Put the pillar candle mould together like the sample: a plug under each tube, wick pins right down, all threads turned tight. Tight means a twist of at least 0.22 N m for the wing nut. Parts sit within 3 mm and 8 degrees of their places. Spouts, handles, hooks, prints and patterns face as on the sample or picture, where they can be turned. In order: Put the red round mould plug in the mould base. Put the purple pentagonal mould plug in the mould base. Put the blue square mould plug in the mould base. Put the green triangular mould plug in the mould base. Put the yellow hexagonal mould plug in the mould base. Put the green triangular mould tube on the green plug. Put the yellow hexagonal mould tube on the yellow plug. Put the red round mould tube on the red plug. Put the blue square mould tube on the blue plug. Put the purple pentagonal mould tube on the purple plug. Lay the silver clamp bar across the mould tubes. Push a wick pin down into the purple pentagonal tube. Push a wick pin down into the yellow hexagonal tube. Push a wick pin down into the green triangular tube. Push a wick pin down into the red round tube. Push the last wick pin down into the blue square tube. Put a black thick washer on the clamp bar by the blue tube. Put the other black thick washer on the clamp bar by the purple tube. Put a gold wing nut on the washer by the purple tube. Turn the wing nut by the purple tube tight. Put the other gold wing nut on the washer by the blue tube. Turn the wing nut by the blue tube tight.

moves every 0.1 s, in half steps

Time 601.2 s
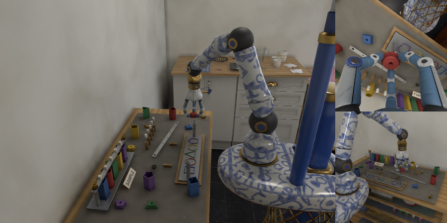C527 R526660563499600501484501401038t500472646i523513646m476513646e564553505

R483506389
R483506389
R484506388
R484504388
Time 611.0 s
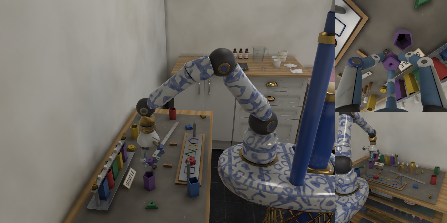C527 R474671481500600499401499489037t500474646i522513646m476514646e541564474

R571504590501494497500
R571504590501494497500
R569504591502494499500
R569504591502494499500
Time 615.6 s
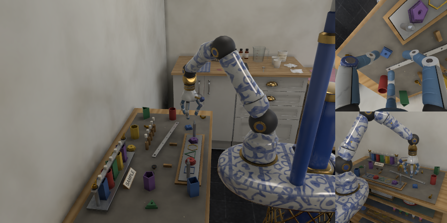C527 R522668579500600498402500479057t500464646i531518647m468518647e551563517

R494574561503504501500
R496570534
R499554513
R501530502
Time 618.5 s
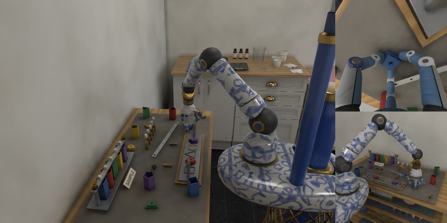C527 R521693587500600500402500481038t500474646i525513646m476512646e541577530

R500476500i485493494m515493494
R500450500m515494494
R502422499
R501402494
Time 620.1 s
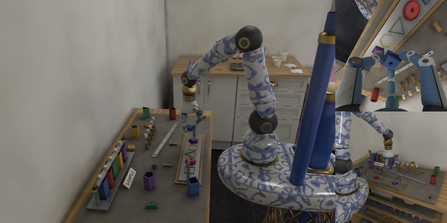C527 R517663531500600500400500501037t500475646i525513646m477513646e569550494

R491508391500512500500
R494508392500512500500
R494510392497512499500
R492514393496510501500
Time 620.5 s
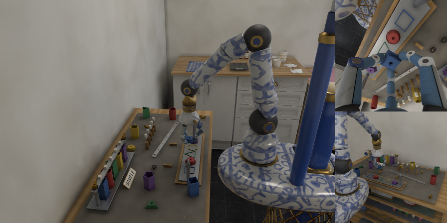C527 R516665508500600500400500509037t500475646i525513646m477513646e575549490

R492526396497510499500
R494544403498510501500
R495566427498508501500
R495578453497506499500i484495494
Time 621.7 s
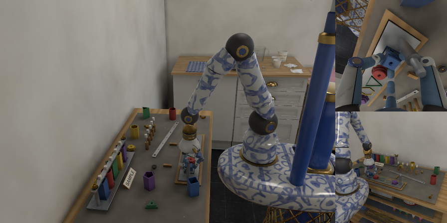C527 R515687489499600499401499516038t500475646i525514646m477513646e558554482

R503516505498498501500
R501512502t500506498i488496496m512496496
R502508499t500502499i496499499m504499499
Rt500499500i501500500m499500500
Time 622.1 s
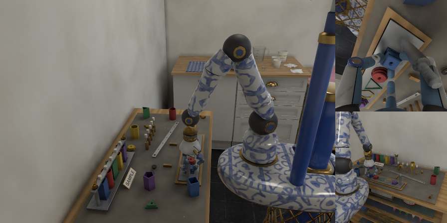C527 R515689489499600499401499515039t500475646i526515647m476514646e556555483

R500502500t500499500i501500500m499500500
Rt500498500i501501500m498501500
Rt500498500i501501500m497501501
Rt500494500i503503500m494504501
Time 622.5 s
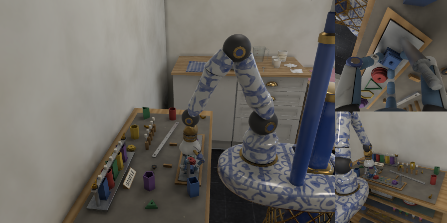C527 R515689489499600499401499515043t500472646i529515647m476514646e556555482

Rt500494501i504504500m492504501
Ri503503500m492505501
Rt500497501i500501500
Rt500498500i498499500m499501500
Rm501499500
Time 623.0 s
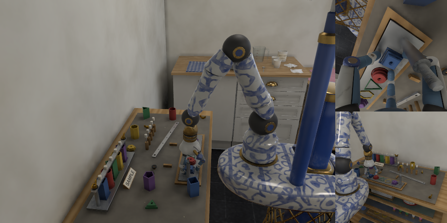C527 R515689489499600499401499515055t500466647i531518647m468518647e555555483

Rm502499500
hold
hold
R500474500
R500444500
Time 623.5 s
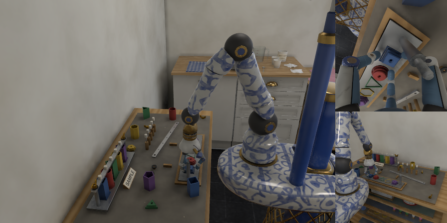C527 R515685489499600498401499515053t500465647i530517647m470517647e557554483

R498416497
R491402489500496500500
R476404470502488499500
R460418450502480499500t500503500i497498500m503499500
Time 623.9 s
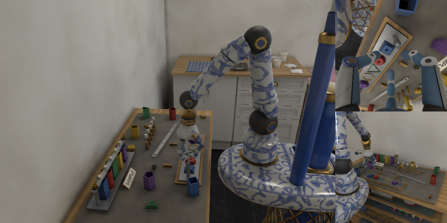C527 R512666485498600499400499509053t500465647i529517647m470517647e573549485

R442448430501474497500t500505500i495497500m504497500
R432478418501468497500t500505500m504497500
R426502412502466499500t500505499i494497498m506497498
R426514409500466500500t500513496i484491494m516491494
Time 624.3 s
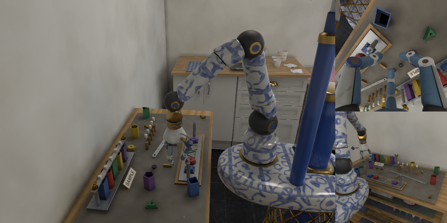C527 R500661470500600500401500490042t500471647i524514646m475514646e566552480

R428518411500466500500t500501500i501500500m501500500
R429520413500466500500t500497501i504502502
R430526414500466500500
R432536418498468501500
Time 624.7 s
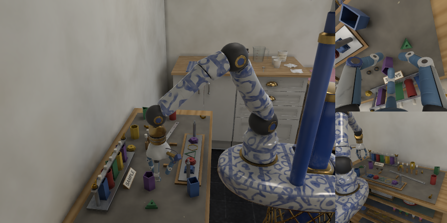C527 R483667450502600501407502463039t500472646i524514647m477514646e550559470

R443556432498472501500
R457574449498480501500
R477570472499488503500
R491556489
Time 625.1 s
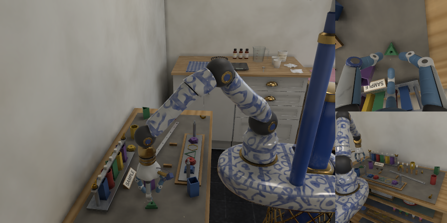C527 R475679441502600501412502452040t500472646i524514647m476514646e538570463

R499530498
hold
hold
R501500502
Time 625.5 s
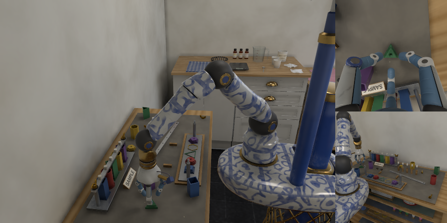C527 R475683440501600501413501451040t500472646i524514647m476514646e537572463

R501502502
R500514500
R500528500497500499500
R499538503
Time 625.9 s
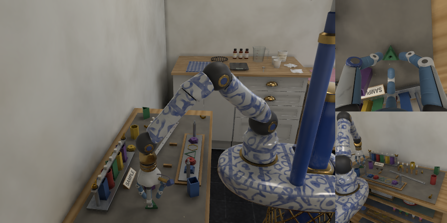C527 R475687440501600500413501452040t500472646i524514647m476514646e535573462

R499538503
R500530500
R502522499e494510487
R503512501e498506489
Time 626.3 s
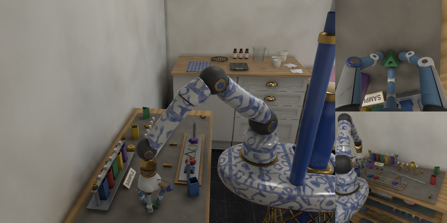C527 R475692441501600499413500451040t500472646i524514647m476514646e533576461

hold
R500500500
Rt500502500i497498500m501499500
Rt500505500i495497500m503498500
hold
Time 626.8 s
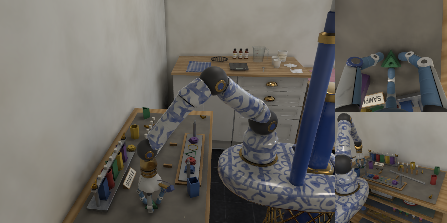C527 R475693441501600499413500452038t500473646i523513647m476514646e533576461

Rt500505500i495497499m503498500
Rt500504500i495497500m503498500
Rt500504500m503498500
Rt500505500i496498500m504498500
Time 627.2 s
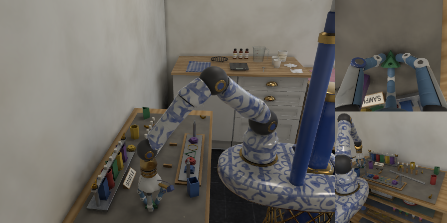C527 R475693441501600499413500452027t500479646i517510647m480512646e533576461

Rt500499500i500500499m504498500
Rt500503498i494497497m504498498
Rt500507496i489494494m508495495
R500496500t500509497i489494495m508495496
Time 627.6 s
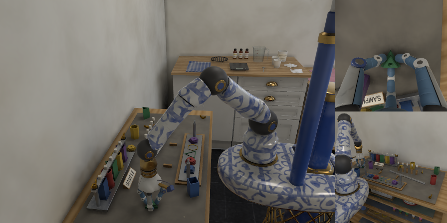C527 R475693441501600499413500452024t500480646i516509646m482510646e533576461

R501476502
R503452505i491494496
R511428517500504500500t500507497m509495496
R519416533500508500500
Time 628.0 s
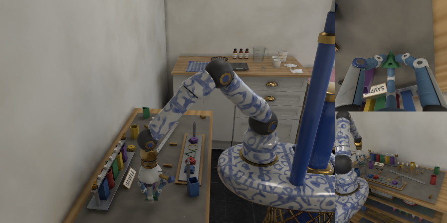C527 R477682443500600499412500453023t500480646i516510646m481511646e537571463

R532428556500514500500
R543450577502518499500t500508496i489492494m511494495
R551474589501522497500t500510495i488491493m512493494
R553490592501524497500i487491493m513493494
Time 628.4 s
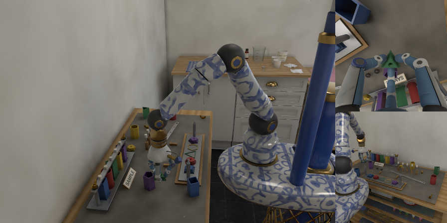C527 R486673459500600499406500466023t500481646i516509646m482510646e548560471

R555496595502524499500t500510496
R554496594502522499500m512493494
R554496594500524500500
R554498594501524497500
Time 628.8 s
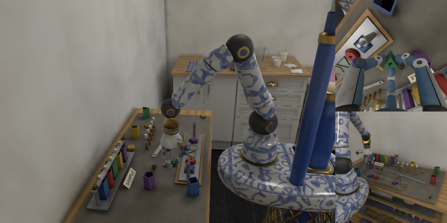C527 R497672479500600499401500483023t500480646i516509646m482510646e557555480

R555498595501524497500t500509496i489493494m510494495
R554496594502524499500t500510496i488492494m511494495
R554496594502522499500i487492493m512493494
R557498594502522499500
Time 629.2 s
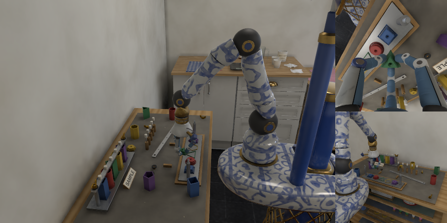C527 R508671496500600499400500498023t500480646i516509646m482510646e565551487

R556504593502524499500
R551514589502524499500
R541540574501518497500
R531562554502512499500
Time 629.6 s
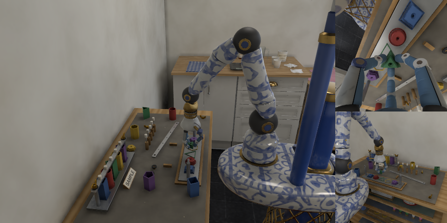C527 R518675514500600498401500514023t500480646i516509646m482510646e566551491

R517562530502508499500
R506548513
R501526502
hold
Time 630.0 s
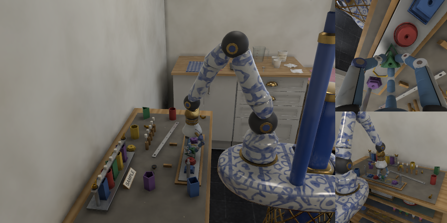C527 R520686518501600499401501517023t500480646i516509646m482510646e557554494

R500500500t500507497i491494496m508495496
hold
R500502500
R499508498
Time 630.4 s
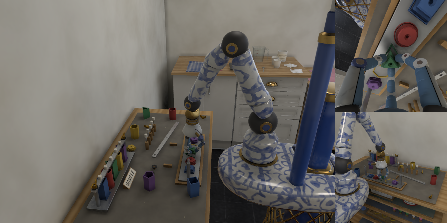C527 R520686518501600499401501517023t500480646i516509647m482510646e557554494

R497514495499498498500
R497516495
R499512498t500506498i493495497m506496498
R500506500t500502499i498498499m502499499
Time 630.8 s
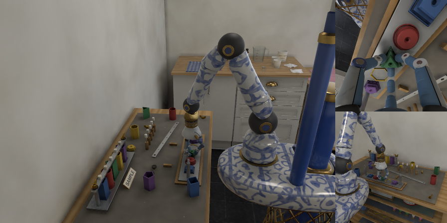C527 R520689518502600499401502516024t500480646i516509647m482510646e553556495

Rt500499500i501500500m499500500
Rt500499500i501501500m499501500
Rt500499500i501501500m498501501
Rt500498500i501502500m497502501
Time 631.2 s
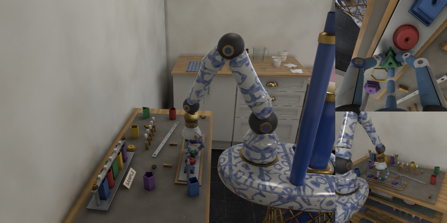C527 R520689518501600499401502516028t500478647i518510647m480511646e553556495

Rt500496500i503502500m496502500
Ri505503500
Rm499501500
hold
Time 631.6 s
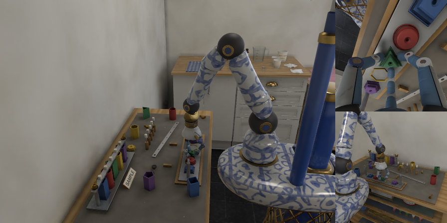C527 R520689518501600499401502516036t500474647i523513647m478513646e553556495

Rm500500501
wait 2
R500476500
R494450502498498501500
R478428507498492501500
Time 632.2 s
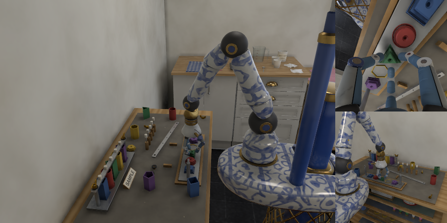C527 R520686518501600498401501516036t500474647i523513647m477513647e558554494

R455422515498484501500t500498500i502501500m498501500
R428438521497476502500t500492500i506504500m493504500
R407462525497468502500t500491500i507504500m492505500e454518503
R395480530497464502500
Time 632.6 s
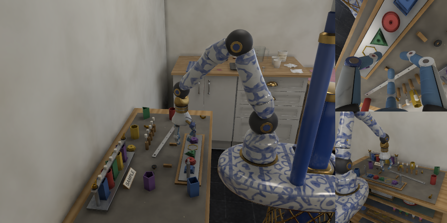C527 R506671522500600496400500499048t500467647i527516647m472516647e558554494

R393486530495464503500
R395486530496464505500
R395486530496462505500
R395488530496462505500
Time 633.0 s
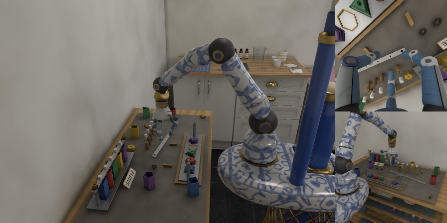C527 R483668528500600493404498472054t500465647i530517647m469518647e543562498

R394488531495464508500
R394488531495464508500
R395492530495464508500
R395504530498464508500
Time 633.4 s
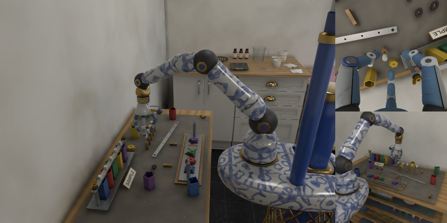C527 R461665534499599489415493448055t500465647i530517647m469518647e530575507

R400522530498466508500
R422550523498474508500
R446574516497484507500
R472570509499492506500
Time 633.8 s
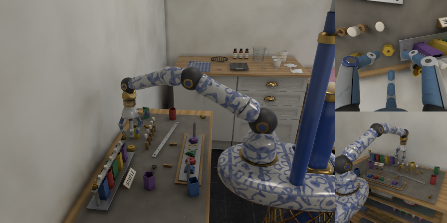C527 R444675539497599486427489432055t500465647i530517647m469518647e518595514

R491554504
R498528501501500502500
hold
hold
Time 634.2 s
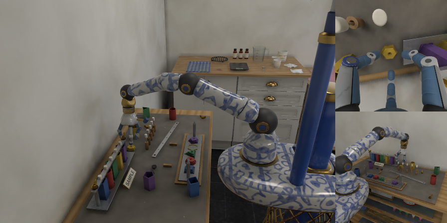C527 R443682539496599486428488431055t500465647i530517647m469518647e517599515

hold
R501518497
R501536497500498500500
R501544497
